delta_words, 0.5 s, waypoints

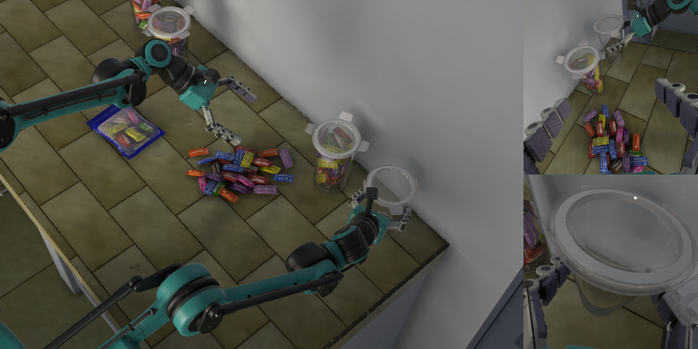R 321 1436 913, 45 51 73, 85 0 -52, 97. L -12 1258 1016, 79 59 -20, -25 0 -97, 116. Camera 1549, 1 82 57, 100 -2 0

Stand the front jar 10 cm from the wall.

R down 3 away 1 tipaway 0 open 19 L right 1 down 1
